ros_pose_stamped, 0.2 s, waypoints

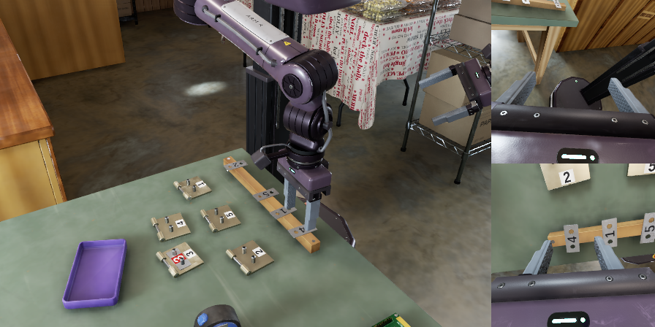R 492 -455 68, 0 0 -100, -98 19 0, 62. L 469 -24 170, -64 -56 -52, -76 56 33, 110. Camera 974 -957 636, -66 51 -55, 61 79 0
right_pose: {position: {x: 0.4919, y: -0.4554, z: 0.0685}, orientation: {x: 0.637, y: -0.771, z: 0.002, w: 0.001}}
right_gripper: {position: 0.0624}
left_pose: {position: {x: 0.4689, y: -0.0245, z: 0.1705}, orientation: {x: 0.461, y: -0.739, z: 0.079, w: 0.485}}
left_gripper: {position: 0.1100}

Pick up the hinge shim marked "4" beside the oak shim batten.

right_pose: {position: {x: 0.4959, y: -0.4474, z: 0.0619}, orientation: {x: 0.635, y: -0.773, z: 0.001, w: 0.001}}
left_pose: {position: {x: 0.4685, y: -0.0254, z: 0.1708}, orientation: {x: 0.471, y: -0.725, z: 0.083, w: 0.496}}
